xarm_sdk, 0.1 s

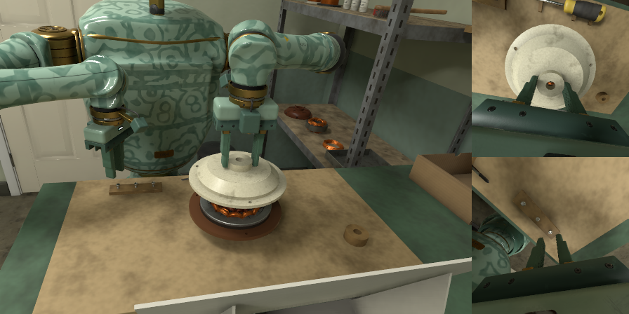R 334 -155 72, 0 0 -100, 77 -64 0, 23. L 520 64 166, 0 0 -100, 21 98 0, 50. Base. Camera 997 -196 471, -77 41 -48, 42 90 9
right.set_servo_cartesian([334.5, -154.5, 72.4, -179.8, -0.2, 50.4])
right.set_gripper_position(178)
left.set_servo_cartesian([519.9, 64.4, 165.8, 179.8, -0.1, 167.7])
left.set_gripper_position(384)
base.move(0.0, 0.0, 0.0)

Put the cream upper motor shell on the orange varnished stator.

right.set_servo_cartesian([332.6, -155.9, 66.9, -180.0, 0.3, 49.4])
left.set_servo_cartesian([520.0, 65.2, 167.0, 179.9, -0.1, 167.7])
left.set_gripper_position(306)
